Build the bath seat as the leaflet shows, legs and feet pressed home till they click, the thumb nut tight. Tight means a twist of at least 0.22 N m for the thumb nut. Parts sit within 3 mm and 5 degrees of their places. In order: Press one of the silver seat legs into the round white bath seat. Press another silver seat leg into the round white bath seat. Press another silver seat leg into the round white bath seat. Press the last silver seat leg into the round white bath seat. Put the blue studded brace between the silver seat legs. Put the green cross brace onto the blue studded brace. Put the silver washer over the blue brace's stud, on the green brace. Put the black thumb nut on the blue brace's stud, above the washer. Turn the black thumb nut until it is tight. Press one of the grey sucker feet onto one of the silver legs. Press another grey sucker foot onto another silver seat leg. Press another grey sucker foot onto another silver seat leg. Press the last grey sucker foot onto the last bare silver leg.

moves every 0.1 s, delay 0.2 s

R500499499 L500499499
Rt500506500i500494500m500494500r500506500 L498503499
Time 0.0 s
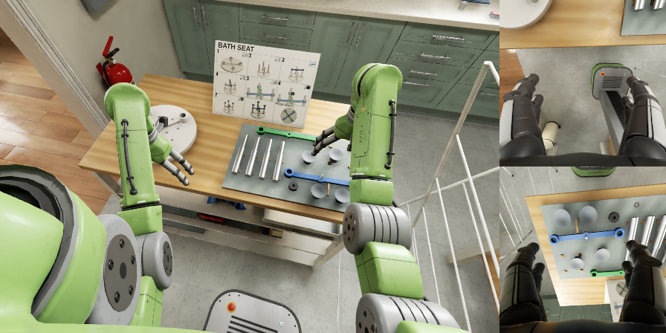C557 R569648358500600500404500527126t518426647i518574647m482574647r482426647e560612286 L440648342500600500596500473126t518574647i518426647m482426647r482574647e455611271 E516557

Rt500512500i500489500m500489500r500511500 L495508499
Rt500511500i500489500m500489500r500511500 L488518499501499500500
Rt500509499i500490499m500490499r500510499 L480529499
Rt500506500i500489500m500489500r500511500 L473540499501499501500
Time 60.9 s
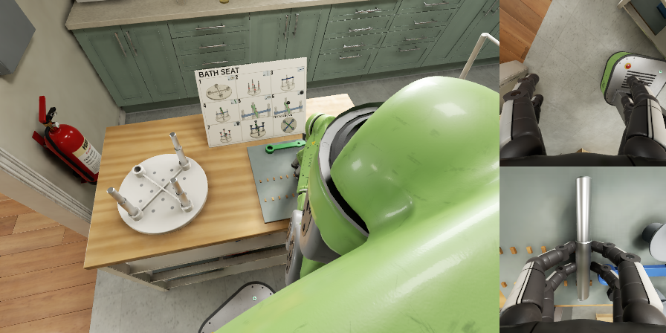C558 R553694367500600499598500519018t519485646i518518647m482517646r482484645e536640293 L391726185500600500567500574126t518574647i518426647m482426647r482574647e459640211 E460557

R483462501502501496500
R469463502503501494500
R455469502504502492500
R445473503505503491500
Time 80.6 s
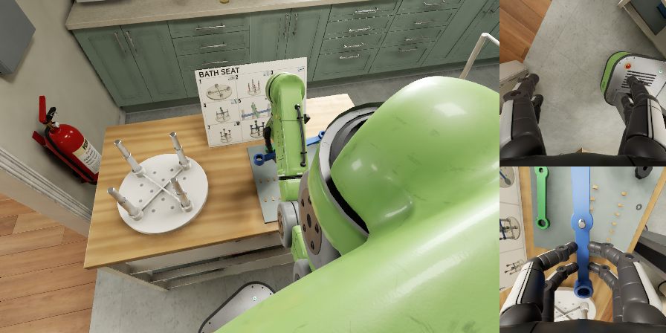C558 R521659366504600501541499409013t519486645i518515645m482515645r482486645e529625295 L391726185500600500567500574126t518574647i518426647m482426647r482574647e460643211 E460557

R438476496499489502500
R438476494499488503500
R438477492499488502500
R438479489499489502500e476474508 Le500501500
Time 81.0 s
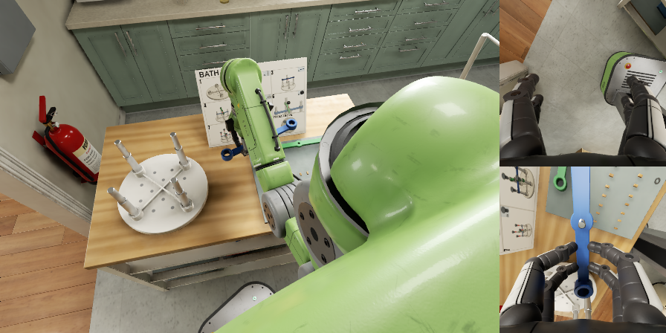C558 R492648365502600500554499416013t519486645i518515645m482515645r482486645e519612300 L391726185500600500567500574126t518574647i518426647m482426647r482574647e460643211 E460557

R439483484500490502500
R439488479500490502500
R440492475500491501500e472490501 Le500501500
R440493473500491501500e471487499 Le500502500
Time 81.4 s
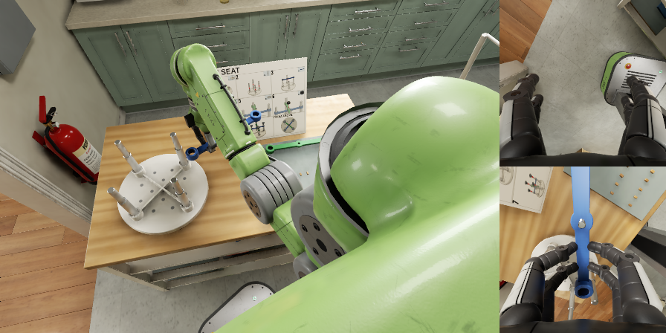C558 R467641360501600500566499425013t519486645i518515645m482515645r482486645e508604303 L391726185500600500567500574126t518574647i518426647m482426647r482574647e461643211 E460557

R440495472500492501500
R440495472501492501500
R441496473501492501500
R444498474500492502500
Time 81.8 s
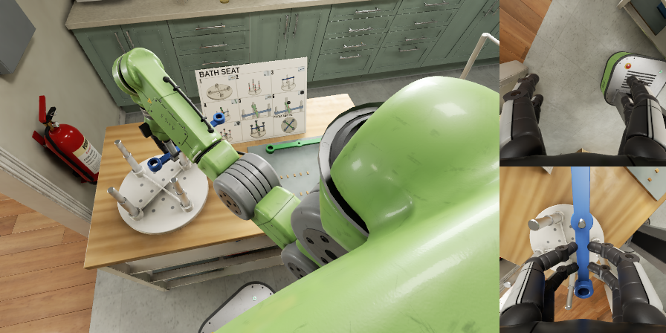C558 R442639350501600499575499434013t519486645i518515645m482515645r482486645e495599303 L391726185500600500567500574126t518574647i518426647m482426647r482574647e461644211 E460557

R453502478500493502500
R465505483501495502500
R480507489501497501500
R492507494
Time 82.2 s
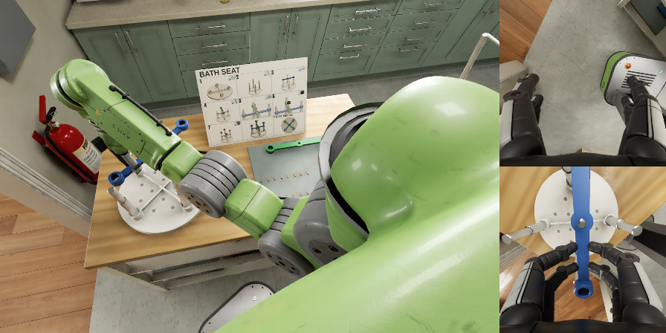C558 R422639341501600500581499441013t519486645i518515645m482515645r482486645e485598303 L391726185500600500567500574126t518574647i518426647m482426647r482574647e461644211 E460557

R499504498
hold
hold
R501499500500500501500i500462476m500462477
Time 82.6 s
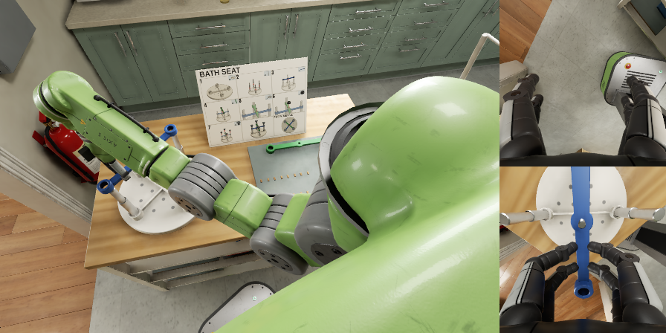C558 R416641338501600500582500443013t519486645i518515645m482515645r482486645e481600302 L391726185500600500567500574126t518574647i518426647m482426647r482574647e461644212 E460557

Re502485500 Le499497500
hold
Re502485499 Le500500500
hold
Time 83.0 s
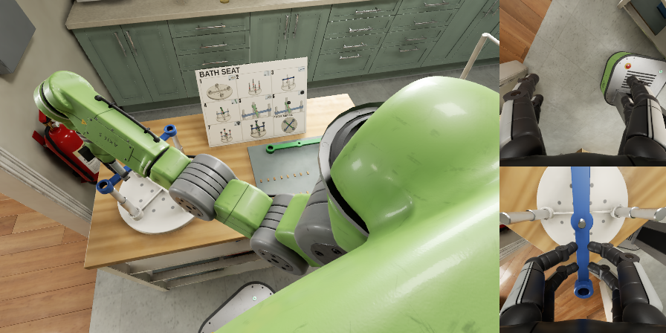C558 R416641338500600500582500443013t519486645i518515645m482515645r482486645e481600302 L391726185500600500567500574126t518574647i518426647m482426647r482574647e461643211 E460557

hold
hold
hold
hold
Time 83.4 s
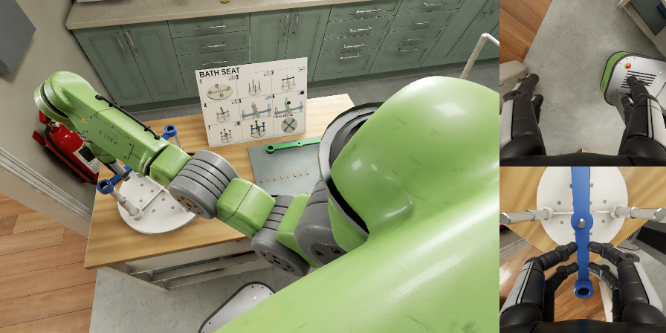C558 R416642338500600500582500443013t519486645i518515645m482515645r482486645e482596301 L391727185500600500567500574126t518574647i518426647m482426647r482574647e461643211 E460557

R502499501
R503499501
hold
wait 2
R502500500
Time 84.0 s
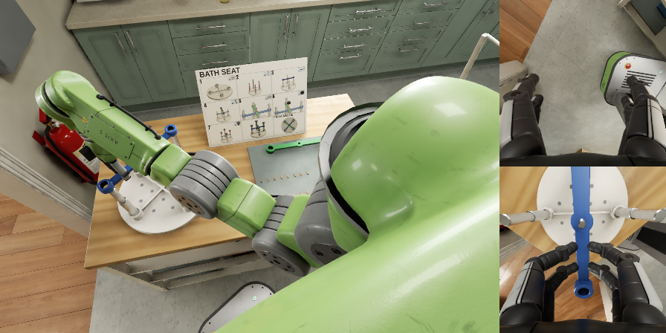C558 R416642338500600500582500443013t519486645i518515645m482515645r482486645e482597301 L391726185500600500567500574126t518574647i518426647m482426647r482574647e461643211 E460557

R502502500
R502504501501499499500
R502504502
R502503501
R502503500
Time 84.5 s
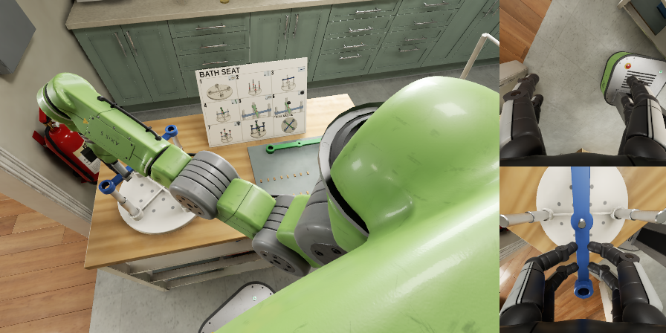C558 R416643339501600501583500444013t519486645i518515645m482515645r482486645e482597301 L391727185500600500567500574126t518574647i518426647m482426647r482574647e461643211 E460557

R502504500
R502505500
R502505500
R501504500
